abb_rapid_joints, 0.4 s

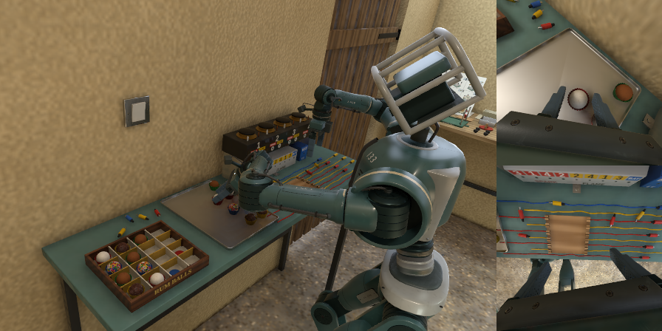R joints 96 72 -80 123 -80 103 -128, 357 -302 177, 0 -1 -100, 0 -100 1, 110. L joints 81 6 -98 78 41 -84 -81, 590 9 39, 63 21 -75, 32 -95 1, 50. Torso joints 377. Base. Camera 51 992 731, 36 -82 -45, -89 -45 10
T_ROB_R: MoveAbsJ [95.9,72.3,-79.6,122.9,-79.7,102.9,-128.1], vmax, fine, tool0;
T_ROB_R: g_MoveTo 110.0;
T_ROB_L: MoveAbsJ [80.8,6.1,-97.6,78.2,40.8,-83.5,-81.2], vmax, fine, tool0;
T_ROB_L: g_MoveTo 50.2;
Set_torso [377.1];
Set_base [0.0,0.0,0.0];

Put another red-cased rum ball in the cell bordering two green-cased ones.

T_ROB_L: MoveAbsJ [80.5,6.0,-97.8,78.0,40.5,-83.3,-81.0], vmax, fine, tool0;
T_ROB_L: g_MoveTo 47.2;
Set_base [0.0,-0.2,0.0];
